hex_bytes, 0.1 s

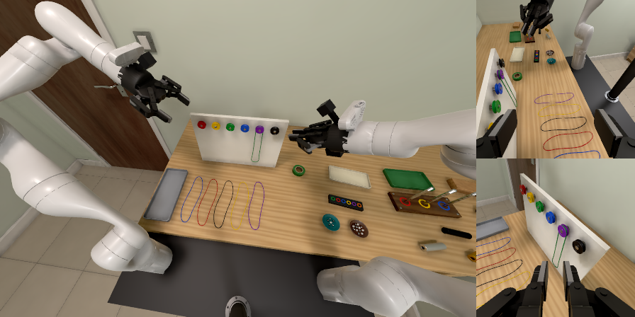R 184 336 358, -58 53 62, 68 -11 72, 18. L -175 269 394, 79 52 -31, -35 -2 -93, 85. Camera 700, 0 78 62, 100 0 0

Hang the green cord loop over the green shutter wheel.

7EE7DC8A078780286CCA5800800800800800800000
